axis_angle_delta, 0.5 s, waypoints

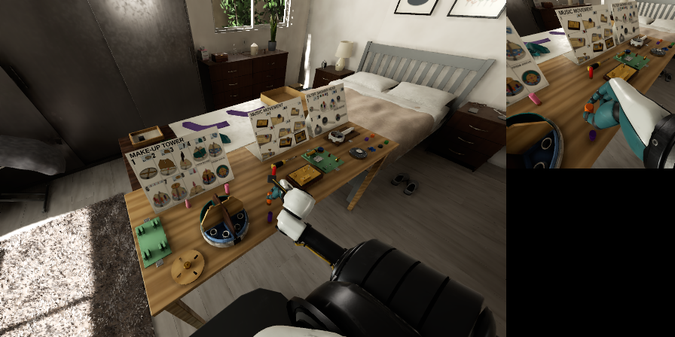R 405 -371 159, 50 28 -82, 49 -87 0, 4, tips 14 35 124, 16 63 125, 6 45 63, -10 43 56, -22 42 51. Base. Head -34 43. Camera 59 -52 741, 60 -41 -68, -56 -83 0

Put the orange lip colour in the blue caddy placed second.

position: 0.1 8.3 -0.3; rotation: 0.01 0.00 1.00 30.7; gripper: 0.0; thumb: 0.5 3.3 -1.6; index: 0.6 -3.3 -1.7; middle: 0.0 -0.1 0.1; ring: 0.0 0.0 0.0; little: 0.1 -0.1 0.1
base: 0.0 0.0 0.0
